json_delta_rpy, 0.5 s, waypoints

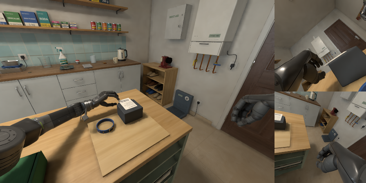R 443 -392 176, 4 25 -97, 98 -17 0, 6, tips 15 36 124, 21 57 125, 4 57 125, -13 58 122, -28 60 109. L 749 84 84, 41 -77 -50, -24 44 -87, 21, tips 15 -29 124, 21 -65 125, 4 -65 125, -13 -66 122, -28 -68 109. Base. Head -4 16. Camera 183 -7 432, 89 -7 -45, -7 -100 1

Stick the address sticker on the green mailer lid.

{"right": {"position": {"x": 0.0, "y": -0.2, "z": -0.1}, "thumb": {"thumb_x": 0.1, "thumb_y": -0.2, "thumb_z": 0.1}, "index": {"index_x": -0.1, "index_y": -0.5, "index_z": -0.3}, "middle": {"middle_x": 0.1, "middle_y": 0.2, "middle_z": -0.1}, "ring": {"ring_x": 0.0, "ring_y": -0.1, "ring_z": 0.0}, "little": {"little_x": 0.2, "little_y": 0.7, "little_z": 0.0}}, "left": {"position": {"x": 5.3, "y": -23.4, "z": -0.8}, "rotation": {"roll": 0.0, "pitch": 0.0, "yaw": 0.1}, "thumb": {"thumb_x": 0.0, "thumb_y": 0.2, "thumb_z": 0.0}, "index": {"index_x": 0.0, "index_y": -0.1, "index_z": 0.0}, "middle": {"middle_x": 0.0, "middle_y": -0.1, "middle_z": 0.0}, "ring": {"ring_x": 0.0, "ring_y": 0.4, "ring_z": 0.0}, "little": {"little_x": 0.1, "little_y": -0.1, "little_z": 0.0}}}
